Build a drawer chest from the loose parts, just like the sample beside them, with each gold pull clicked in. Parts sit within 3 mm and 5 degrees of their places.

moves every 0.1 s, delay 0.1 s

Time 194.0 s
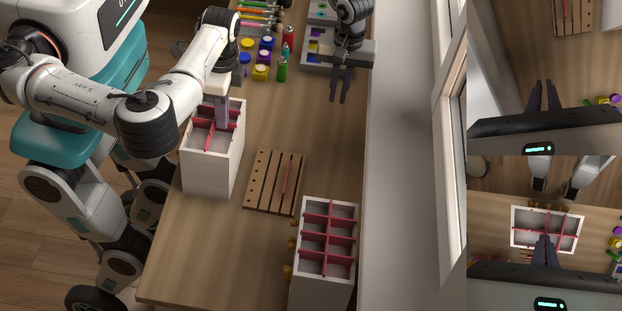C550 R496732468500600501520499598003e471657397 L565749506500600500402500521013e519669564

R500500500500500500510
hold
hold
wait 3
L499500499
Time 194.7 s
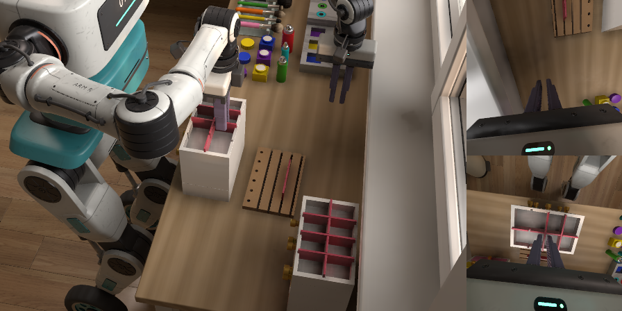C550 R496732468500600501520499598013e471657397 L565749506500600500402500521013e519669564

R500499500 L497501496
R500496500 L493502490
R500490499 L483505478
R498486495500500500540 L474508465
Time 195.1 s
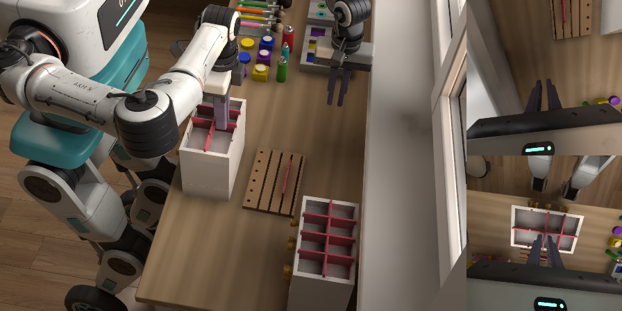C550 R496730468500600501520499598013e470656397 L561750501500600500402500521013e519669562

R492488484500500500540 L467510455
R487491471500500500540 L463511450
R481492457500500500540 L463512449
R476493447499500500540 L465511451
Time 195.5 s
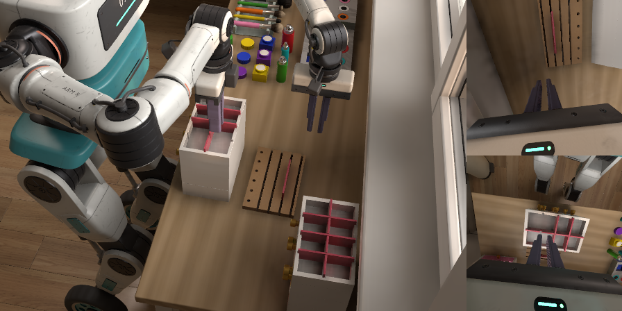C550 R491725456501600501520499598027e461655386 L547754480500600500402500521013e519672548

R474494444499500501533e449501460 L468510456
R474494445e444502464 L473508463
R474493444 L482506476
R474493443 L490503487
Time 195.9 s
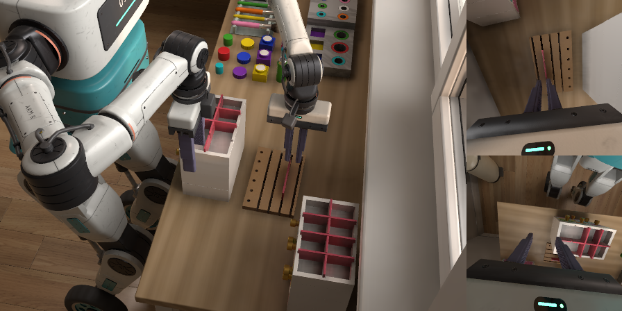C550 R480722432501600501520499598060e436657370 L535758464500600500402500521013e516674535

R474493443
R475494445
R477494449
R480495456
